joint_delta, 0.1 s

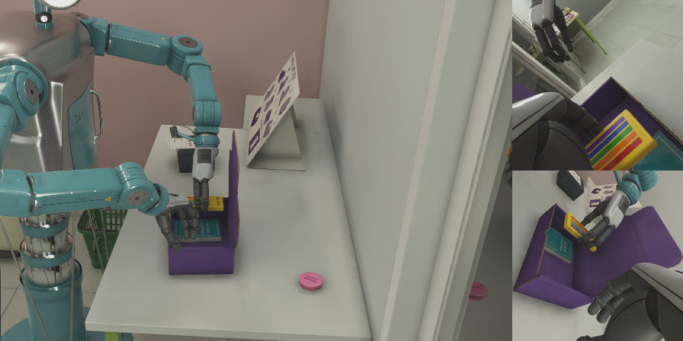R joints 23 82 -31 119 94 -39 -46, 429 -318 163, 27 -3 -96, 41 91 9, 29, tips 15 25 125, 21 68 126, 5 69 125. L joints 85 15 -100 89 85 -40 -10, 440 -70 113, -1 0 -100, -12 99 0, 50, tips 16 -16 124, 21 -81 125, 4 -81 125. Torso joints 320. Base. Camera 585 -1419 933, 0 88 -47, 100 3 5

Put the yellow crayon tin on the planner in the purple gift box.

R500500500500499499501499t500500500i500500500m500500500 L479500493490487513492485t501482497i500510499m500508499 B500500500
